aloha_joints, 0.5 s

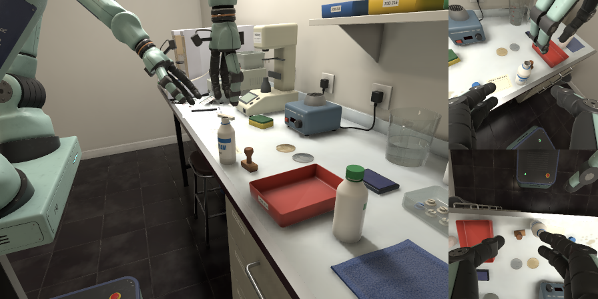R joints -10 38 12 72 -56 96 -91, 650 -125 231, -1 -1 -100, 0 100 -1, 66, tips 0 -48 177, 15 41 178, -15 41 178. L joints -20 14 1 126 -8 10 85, 565 17 206, 49 -45 -75, -46 -86 22, 106, tips 0 66 177, 15 -63 178, -15 -63 178. Torso joints 537. Camera 413 -834 401, 27 87 -41, 95 -32 -6
[-0.342, 0.252, 0.014, 2.198, -0.148, 0.174, 1.477, 0.70, 0.000, 0.066, 0.177, 0.015, -0.063, 0.178, -0.015, -0.063, 0.178, -0.182, 0.658, 0.210, 1.260, -0.970, 1.670, -1.596, 0.43, 0.000, -0.048, 0.177, 0.015, 0.041, 0.178, -0.015, 0.041, 0.178, 0.537]

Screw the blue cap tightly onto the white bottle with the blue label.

[0.001, 0.414, 0.286, 2.362, -0.130, -0.453, 1.469, 0.70, 0.000, 0.066, 0.177, 0.015, -0.063, 0.178, -0.015, -0.063, 0.178, -0.360, 0.933, 0.192, 0.941, -1.010, 1.765, -1.535, 0.40, 0.000, -0.045, 0.177, 0.015, 0.039, 0.178, -0.015, 0.039, 0.178, 0.537]
